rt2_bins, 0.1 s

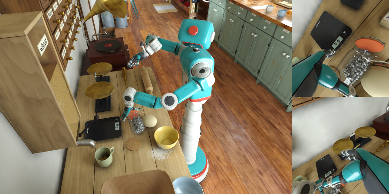R 387 -25 350, 57 67 -48, 59 -74 -32, 63, tips 10 -8 81, 14 69 82, 3 70 83, -8 70 80, -19 69 68. L 428 114 110, -50 -8 -86, -86 -3 50, 63, tips 10 25 70, 14 -87 72, 3 -88 71, -8 -88 68, -21 -83 54. Camera 446 901 890, -10 -76 -64, -98 17 -5

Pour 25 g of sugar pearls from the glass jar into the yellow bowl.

0 128 128 128 128 128 128 0 128 128 128 128 128 128 128 128 128 128 128 128 128 128 128 130 127 128 139 128 125 0 129 128 128 128 128 128 128 128 128 128 128 128 128 128 128
